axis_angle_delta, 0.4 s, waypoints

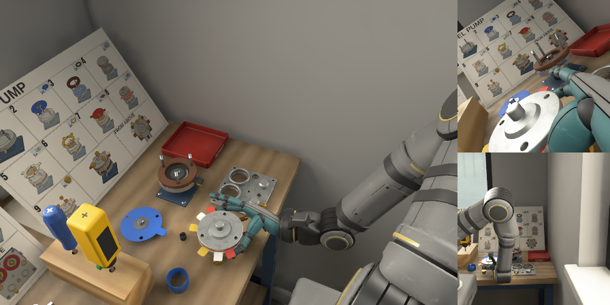R 339 -133 55, 62 76 -18, 77 -64 -3, 81, tips -1 -9 100, 22 121 81, 2 86 105. Base. Camera 143 204 638, 33 -64 -69, -90 -43 -3

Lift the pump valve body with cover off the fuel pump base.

position: -0.2 0.0 -1.1; rotation: -0.47 0.84 0.27 0.2; thumb: 0.2 1.2 0.2; index: 0.0 -0.1 0.1; middle: 0.1 -1.7 0.0
